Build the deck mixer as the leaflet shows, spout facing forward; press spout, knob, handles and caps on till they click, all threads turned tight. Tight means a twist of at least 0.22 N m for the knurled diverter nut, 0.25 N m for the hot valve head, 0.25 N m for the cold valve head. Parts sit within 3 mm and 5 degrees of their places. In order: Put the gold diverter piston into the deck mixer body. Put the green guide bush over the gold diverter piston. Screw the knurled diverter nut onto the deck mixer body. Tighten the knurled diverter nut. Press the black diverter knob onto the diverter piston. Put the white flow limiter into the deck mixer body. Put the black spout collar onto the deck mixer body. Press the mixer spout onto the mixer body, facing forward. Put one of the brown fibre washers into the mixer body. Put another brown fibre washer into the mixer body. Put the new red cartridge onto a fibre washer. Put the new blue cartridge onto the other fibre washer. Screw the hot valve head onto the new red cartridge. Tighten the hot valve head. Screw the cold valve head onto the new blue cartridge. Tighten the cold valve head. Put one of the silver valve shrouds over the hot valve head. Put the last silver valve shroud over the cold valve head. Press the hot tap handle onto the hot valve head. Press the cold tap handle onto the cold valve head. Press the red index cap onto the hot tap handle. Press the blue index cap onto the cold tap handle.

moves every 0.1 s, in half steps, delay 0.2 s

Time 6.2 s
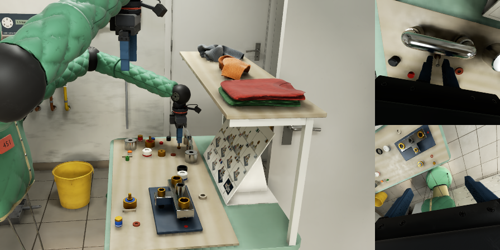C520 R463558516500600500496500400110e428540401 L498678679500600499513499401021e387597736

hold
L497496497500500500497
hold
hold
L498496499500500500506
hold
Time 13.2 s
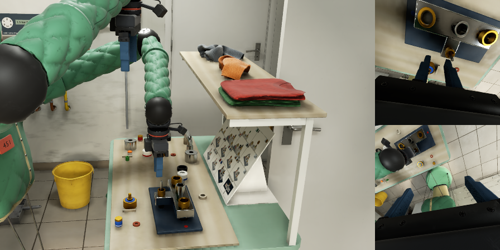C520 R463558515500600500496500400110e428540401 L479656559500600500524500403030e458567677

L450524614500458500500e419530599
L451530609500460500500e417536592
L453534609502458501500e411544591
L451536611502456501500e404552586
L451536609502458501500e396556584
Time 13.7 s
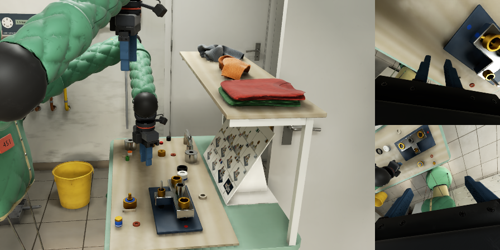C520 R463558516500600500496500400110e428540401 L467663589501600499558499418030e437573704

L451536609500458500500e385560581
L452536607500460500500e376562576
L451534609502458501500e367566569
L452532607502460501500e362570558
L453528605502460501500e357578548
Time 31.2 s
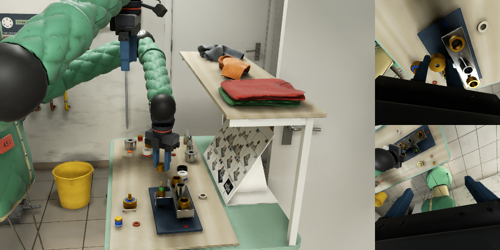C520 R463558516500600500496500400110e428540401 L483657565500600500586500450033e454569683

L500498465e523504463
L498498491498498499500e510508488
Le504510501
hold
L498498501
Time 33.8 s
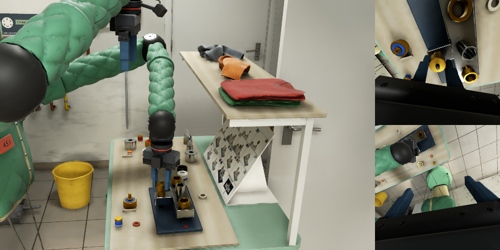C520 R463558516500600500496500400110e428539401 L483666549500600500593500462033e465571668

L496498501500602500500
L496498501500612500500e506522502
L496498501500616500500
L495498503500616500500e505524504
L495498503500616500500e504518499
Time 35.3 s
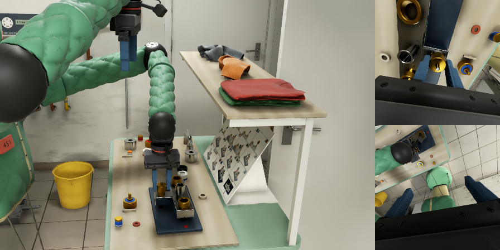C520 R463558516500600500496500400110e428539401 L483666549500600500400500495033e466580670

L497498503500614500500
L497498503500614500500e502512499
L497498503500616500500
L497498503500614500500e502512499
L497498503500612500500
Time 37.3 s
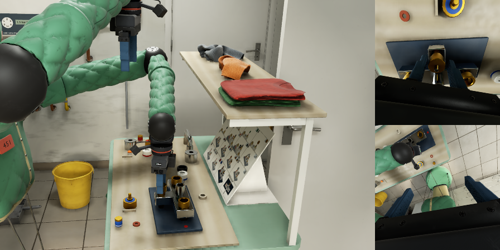C520 R463558516500600500496500400110e428540401 L483667549500600500500500600043e466584671

L498498501500384500500
L498496499500384500500
L498496501500386500500e503500497
L498498501500384500500e502490492
L498498501501384498500
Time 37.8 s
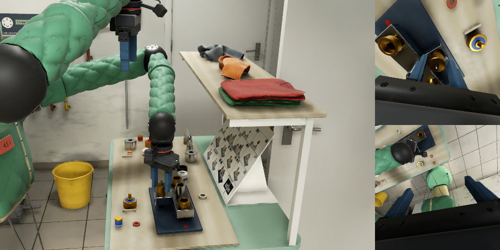C520 R463558516500600500496500400110e428540401 L483667549500600500414500551043e466583671

L498498499501384498500
L498496499500388500500e504498495
L498498499498384499500
L498498501498386499500e501496496
L498498501500386500500
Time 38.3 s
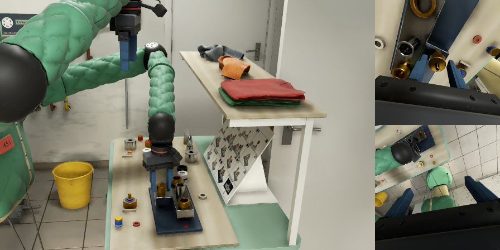C520 R463558516500600500496500400110e428539401 L483667549500600500413500451043e466580670

L499496502500386500500e502492492
L498496499500386500500
L498496499498384499500e502494494
L498498501498384499500e502494494
L498498501500384500500
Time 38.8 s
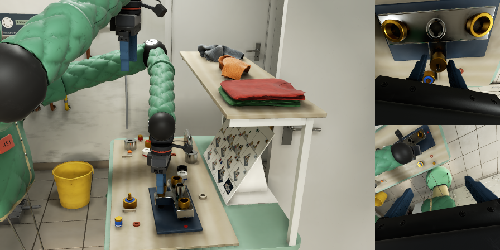C520 R463558516500600500496500400110e428539401 L483667549500600500498500400043e466576669

L498498501500386500500e503492490
L498498501500384500500
L498496501500412500483e502494494
hold
hold
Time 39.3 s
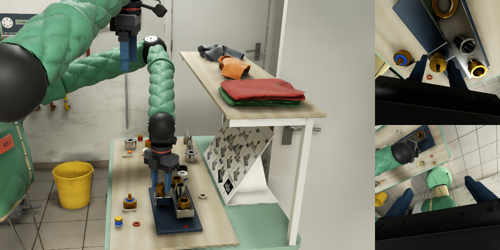C520 R463558516500600500496500400110e428540401 L483667549500600500585500448043e465573668

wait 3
L496498501500502500490
hold
hold
L496498501500548500500
L496498501500594500500e506522502
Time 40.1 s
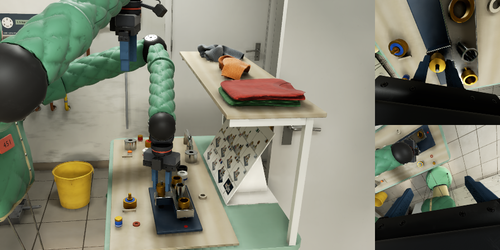C520 R463558516500600500496500400110e428539401 L484667549500600500593500464033e465572668

L496498501500616500500
L496498501500618500500e506522502
L496498501500618500500
L495498503500618500500e504518501
L495498503500618500500
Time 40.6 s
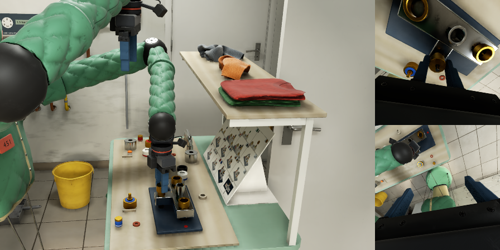C520 R463558516500600500496500400110e428539401 L484667549500600500537500407033e466575669

L495498503500616500500e504520501
L495498503500616500500
L495498503500616500500e504518499
L495498503500620500500
L495498503500618500500e504518501
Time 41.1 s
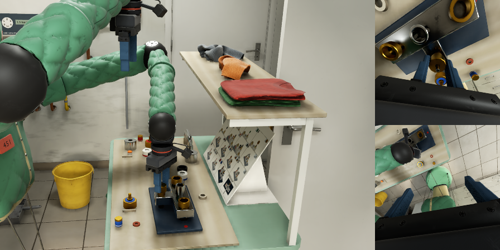C520 R463558515500600500496500400110e428539401 L484667549500600500438500421033e466578670

L495498503500618500500
L497498503500618500500e504518501
L497498503500618500500
L497498503501620498500e504516501
L497498503501618498500
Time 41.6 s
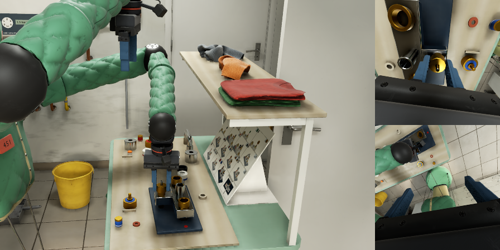C520 R463558516500600500496500400110e428539401 L483667549500600500403500524033e466582671

L497498503501616498500e502512499
L497498503501618498500
L497498503501616498500e502512499
L497498503500618500500
L497498503500618500500e503512497
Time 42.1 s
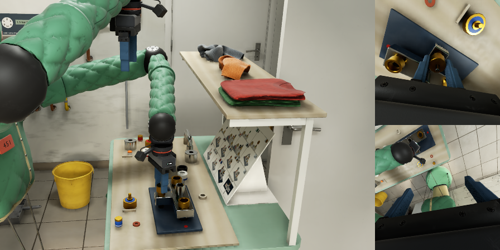C520 R463558516500600500496500400110e428540401 L483667549500600500462500593033e466584671

L497498503500618500500
L497498503500618500500e503512497
L498498501500620500500
L498498501500610500510e504514499
L498498501500566500500
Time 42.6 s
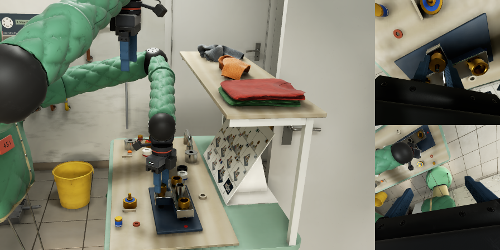C520 R463558516500600500496500400110e428540401 L483667549500600500561500579033e466585671

L498498501500514500500
L498498501500454500500
L498496501498410499500e501502498
L498496501500390500500
L498496501500384500500e502494494
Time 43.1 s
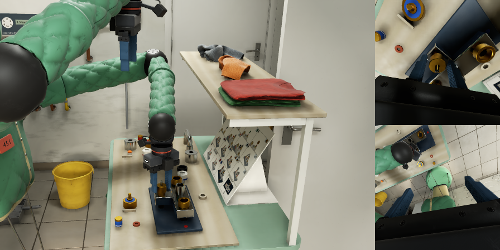C520 R463558516500600500496500400110e428539401 L483667549500600500574500567043e467587672

L498498499500384500500
L498498499500384500500e503498497
L498496499500386500500
L498496501500386500500e502494492
L498498501500386500500
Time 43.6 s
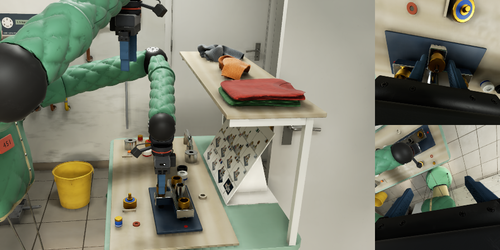C520 R463558516500600500496500400110e428539401 L483667549500600500479500598043e466585671

L500496500500386500500e502494492
L498498501500384500500
L498498501500386500500
L498498501500384500500e504500495
L498496499500384500500
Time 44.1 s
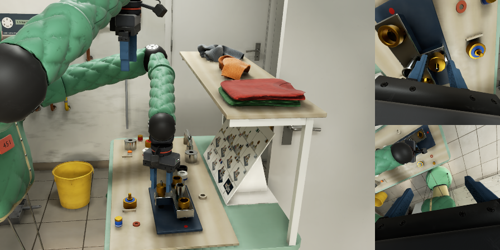C520 R463558516500600500496500400110e428540401 L483667549500600500405500532043e466582671

L498496499500386500500e503492490
L498498499500386500500
L498498501500386500500e502494492
L498498501500386500500
L498496501500386500500e503492490
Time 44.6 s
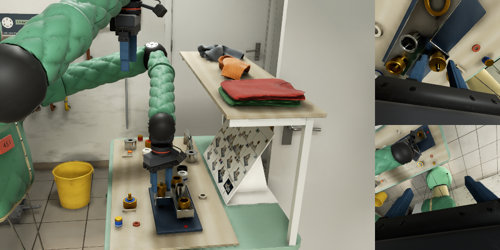C520 R463558516500600500496500400110e428540401 L483667549500600500425500434043e466580670

L498496499500384500500
L498496499500386500500
L498500501500384500500e504498495
L498498501498386499500
L498496501498384499500e500490492
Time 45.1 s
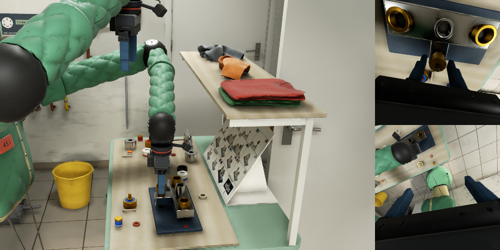C520 R463558516500600500496500400110e428540401 L483667549500600500519500402043e466577669

L498498501500384500500
L498496499500394500483
L500498500500436500500e504498493
L499498502500480500500
hold
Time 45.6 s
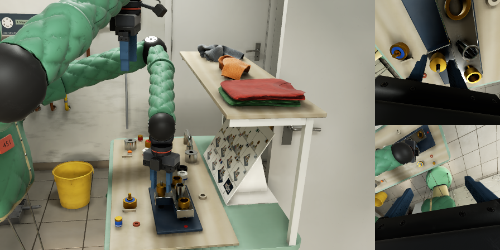C520 R463558516500600500496500400110e428540401 L483667549500600500592500462043e465574668

hold
hold
L496496501500500500491
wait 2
L496496501500548500500
L496498501500594500500e506522502
L496498501500616500500
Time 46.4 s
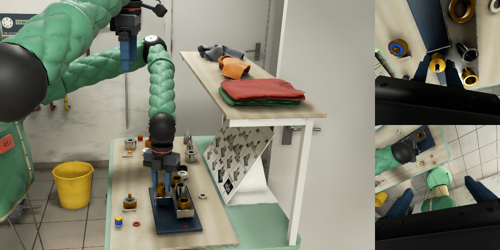C520 R463558516500600500496500400110e428539401 L483667549500600500593500464033e465572668

L496498501500616500500e506522502
L495498503500618500500e504518501
L495498503500616500500
L495498503500618500500e504520501
L495498503500616500500
